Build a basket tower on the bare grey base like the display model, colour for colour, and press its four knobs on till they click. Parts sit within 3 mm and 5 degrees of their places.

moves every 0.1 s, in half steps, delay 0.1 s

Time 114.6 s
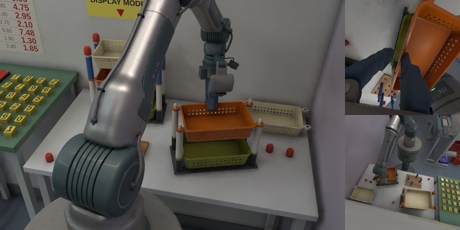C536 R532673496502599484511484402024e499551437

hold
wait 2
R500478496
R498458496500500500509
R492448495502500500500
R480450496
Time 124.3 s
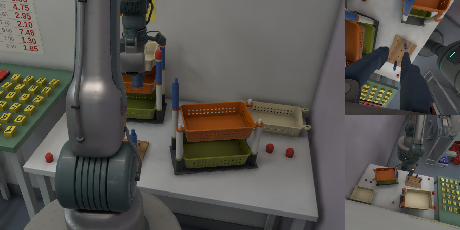C536 R471646487501600500497500400034e468525410

R404542496
R404548496
R408554494
R412558493
R426564495
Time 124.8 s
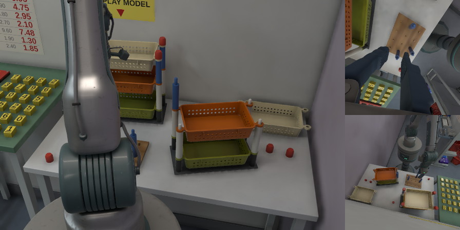C536 R445658486501600500497500400034e457529417

R440566496
R466556497
R486542497
R498520496
hold
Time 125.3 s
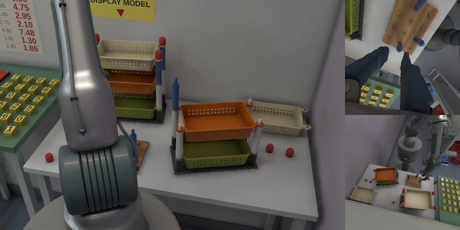C536 R431674485501600500496500400034e449537427

R502498498
hold
hold
hold
R500518496
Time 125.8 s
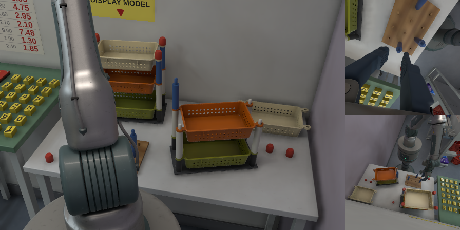C536 R431675485500600500497500400034e449537427

R502544496
R502568498
R502576500
R500568498
R500552496
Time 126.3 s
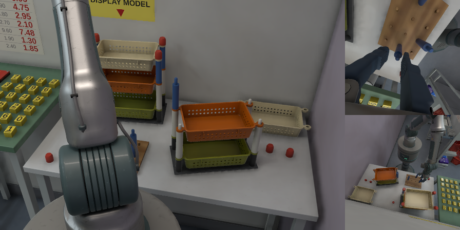C536 R431689485500600499497499400034e446544435

R500532496
R502516500502500500477
R502504502
hold
R500496500
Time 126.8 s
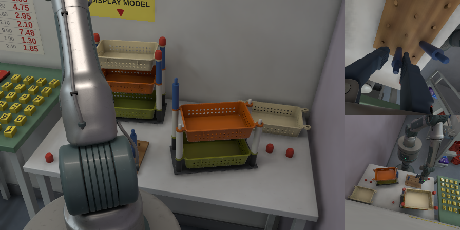C536 R431697485500600500497500400026e445550440

hold
hold
hold
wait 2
R502478498
R504454496
